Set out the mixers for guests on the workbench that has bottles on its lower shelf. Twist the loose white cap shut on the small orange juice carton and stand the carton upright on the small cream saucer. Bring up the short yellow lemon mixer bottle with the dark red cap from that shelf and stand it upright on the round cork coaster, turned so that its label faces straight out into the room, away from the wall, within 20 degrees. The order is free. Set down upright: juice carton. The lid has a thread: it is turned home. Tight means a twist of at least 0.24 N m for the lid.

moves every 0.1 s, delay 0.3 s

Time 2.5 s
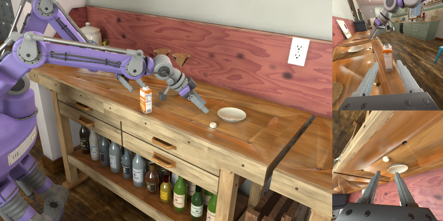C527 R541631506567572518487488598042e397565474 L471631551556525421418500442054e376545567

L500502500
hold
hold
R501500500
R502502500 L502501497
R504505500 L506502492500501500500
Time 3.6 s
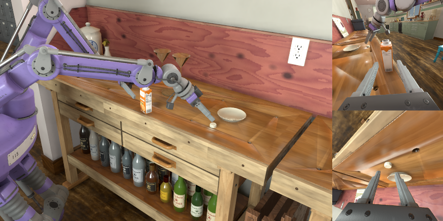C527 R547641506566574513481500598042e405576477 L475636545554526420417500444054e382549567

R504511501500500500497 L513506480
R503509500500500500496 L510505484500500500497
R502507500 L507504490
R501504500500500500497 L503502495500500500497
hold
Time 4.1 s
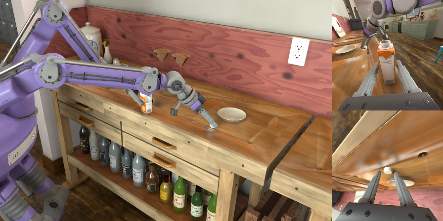C527 R550648507566574513481500598038e408584478 L483640534553526419417500445047e388552564

R500500500500500500497 L500500500500500500497
hold
R500500500500500500497 L500500501500500500497
hold
R500500501500500500497 L500500500500500500497
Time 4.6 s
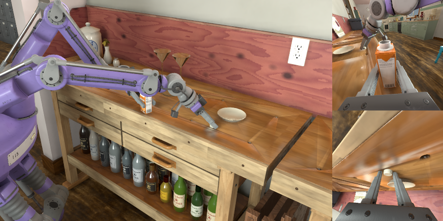C527 R551649507566574513481500598032e409585478 L484640532553526419416500445041e389553563

hold
R500500500500500500497
R500499499
R499495499500500500497
R497489500500499500497
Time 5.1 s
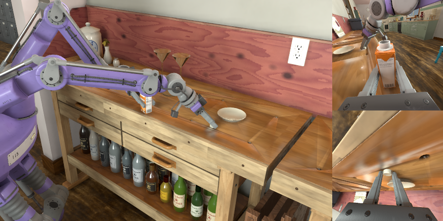C527 R551649507566574513481500598027e409585478 L484640532553526419416500445037e389553563

R492481502500498500497
R487474504500497500497
R480468510500494500497
R473465515500491500497
R467466518500489500497
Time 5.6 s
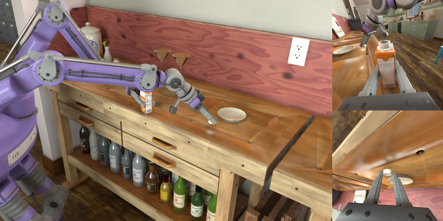C527 R548643507566574514479500598027e407581478 L484640532553526419416500445037e389553563

R463468520500487500497
R459473522500486501497
R456479523500485501497
R454483523500484500497
R452486523500484500497
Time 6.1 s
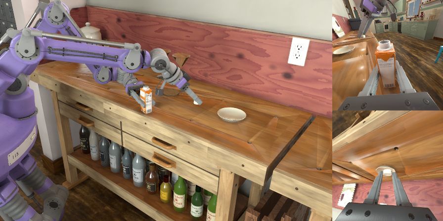C527 R532626516562574526461500592027e395563476 L484640532553526419416500445037e389553563

R451488523500485500497
R452489524501485500497
R452493524501484501497
R452497523500484501497
R457501520500486501497
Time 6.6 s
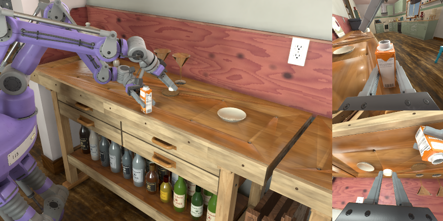C527 R506617528553574542437501578027e378548474 L484640532553526419416500445037e389553563

R465504516500489500497
R476504511500492500497
R485503507500495501500
R493502503500497501500
hold
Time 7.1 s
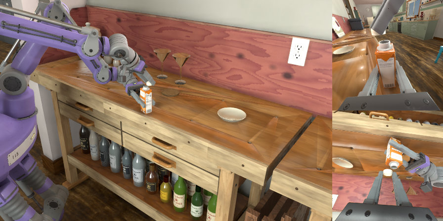C527 R484617538541574553420500560027e366541472 L484640532553526419416500445037e389553563

hold
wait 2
R500503500
R500506500
R500507500
R500507500
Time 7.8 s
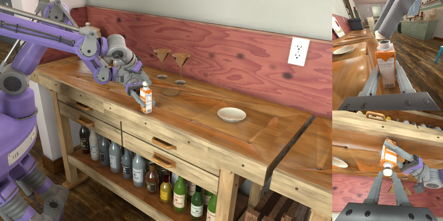C527 R481618540538574555418500557027e364541471 L484640532553526419416500445037e389553563

R500506500
R500504500500501500500
R500501500500505500500
R501501500500510500500
R501501500500515500500
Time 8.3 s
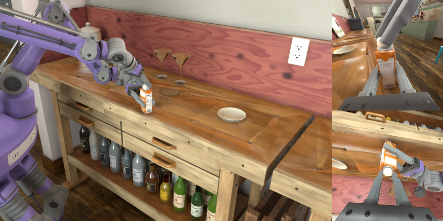C527 R481621540538574555418500557027e365541472 L484640532553526419416500445037e389553563

R501502500500518500500
R501502499500519500500
R501502499500519501500 L500500500
R501501499500520501500
R501501499500520500500
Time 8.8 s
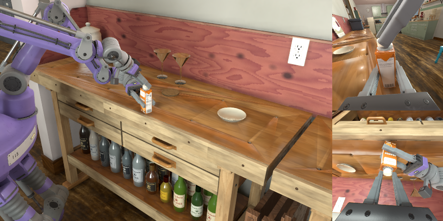C527 R481621539551574544434500575027e361539472 L484640532553525419416500445037e389553564

R501501500500517500500
R500501500500514500500
R501501500500509500500
hold
hold
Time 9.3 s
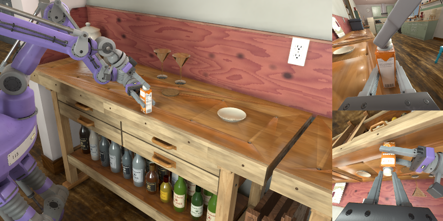C527 R482621539562574526460500592027e360539473 L484640532553525419416500445037e389553564

R500501500
R500501500500500500514
hold
hold
hold
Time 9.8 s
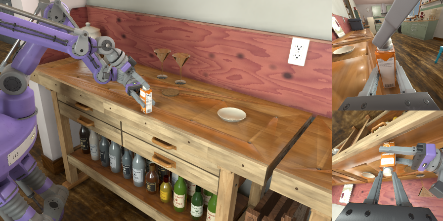C527 R482621539564574521468500595027e360539474 L484640532553526419416500445037e389553564

hold
hold
R500500500500499500500
R499499500496496502500
R499497500492492505500
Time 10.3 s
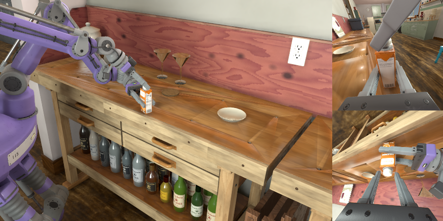C527 R482621539564574521468500595041e360539474 L484640532553526419416500445037e389553563

R499497500486484508500
R499498499480477510500
R498499499477469513500
R498499500476463515500
R498500500476457516500
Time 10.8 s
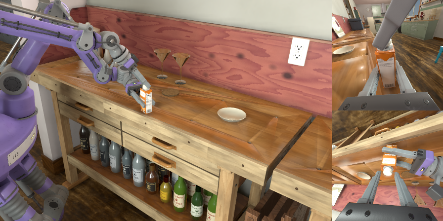C527 R481620539553582519451511587041e362540475 L484640532553526419416500445037e389553563

R498501500478453516500
R499501499483451516500
R499502499487451515500
R500503499491452511500
R500504500494455507500
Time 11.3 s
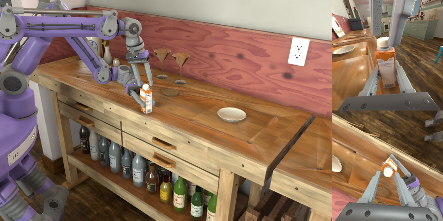C527 R480620538518598507404516522041e376549483 L484640532553526419416500445037e389553563

R500504500497461504500
R500504500499467501495
R500503500500477500500
R500501500500485500500
R500500500500492500495
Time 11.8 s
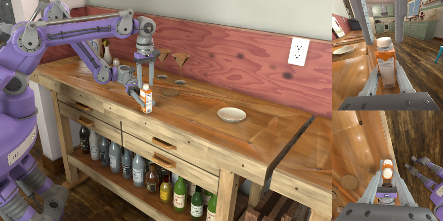C527 R480622538500600500417500444041e388560490 L484640532553526419416500445037e389553563

hold
R500500500500500500495
hold
R500500500500501500495
hold
